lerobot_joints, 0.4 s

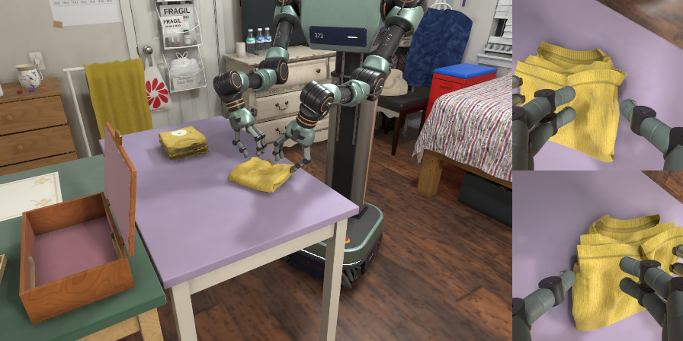R joints 38 -10 63 14 -98 -82, 605 -63 63, 0 37 -93, 0 93 37, 44, tips 0 -31 145, 12 29 147, -12 30 147. L joints 37 -9 64 15 -98 -82, 604 73 62, 0 -38 -92, 0 92 -38, 43, tips 0 31 145, 12 -30 147, -12 -30 147. Torso joints 714. Base. Camera 1488 595 563, -72 -52 -46, -58 82 -3
{"right_j1.pos": 37.9, "right_j2.pos": -10.2, "right_j3.pos": 62.5, "right_j4.pos": 13.9, "right_j5.pos": -98.0, "right_j6.pos": -81.7, "right_grip.pos": 35, "right_thumb_x.pos": 0.0, "right_thumb_y.pos": -31.1, "right_thumb_z.pos": 145.2, "right_index_x.pos": 11.5, "right_index_y.pos": 29.4, "right_index_z.pos": 146.6, "right_middle_x.pos": -11.5, "right_middle_y.pos": 29.7, "right_middle_z.pos": 146.6, "left_j1.pos": 37.3, "left_j2.pos": -9.0, "left_j3.pos": 63.6, "left_j4.pos": 15.3, "left_j5.pos": -98.4, "left_j6.pos": -81.9, "left_grip.pos": 34, "left_thumb_x.pos": 0.0, "left_thumb_y.pos": 30.8, "left_thumb_z.pos": 145.5, "left_index_x.pos": 11.5, "left_index_y.pos": -29.7, "left_index_z.pos": 146.8, "left_middle_x.pos": -11.5, "left_middle_y.pos": -29.7, "left_middle_z.pos": 147.0, "t1.pos": 714.3, "forward.pos": 0.0, "left.pos": 0.0, "turn_left.pos": 0.0}

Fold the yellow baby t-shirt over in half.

{"right_j1.pos": 38.6, "right_j2.pos": -14.0, "right_j3.pos": 58.9, "right_j4.pos": 2.1, "right_j5.pos": -96.0, "right_j6.pos": -81.3, "right_grip.pos": 33, "right_thumb_x.pos": 0.0, "right_thumb_y.pos": -30.6, "right_thumb_z.pos": 145.2, "right_index_x.pos": 11.5, "right_index_y.pos": 28.4, "right_index_z.pos": 146.6, "right_middle_x.pos": -11.5, "right_middle_y.pos": 29.5, "right_middle_z.pos": 146.6, "left_j1.pos": 38.0, "left_j2.pos": -13.2, "left_j3.pos": 60.2, "left_j4.pos": 2.4, "left_j5.pos": -96.5, "left_j6.pos": -81.6, "left_grip.pos": 33, "left_thumb_x.pos": 0.0, "left_thumb_y.pos": 29.8, "left_thumb_z.pos": 145.5, "left_index_x.pos": 11.5, "left_index_y.pos": -29.2, "left_index_z.pos": 146.7, "left_middle_x.pos": -11.5, "left_middle_y.pos": -29.1, "left_middle_z.pos": 146.9, "t1.pos": 714.3, "forward.pos": -0.2, "left.pos": -0.1, "turn_left.pos": 0.0}
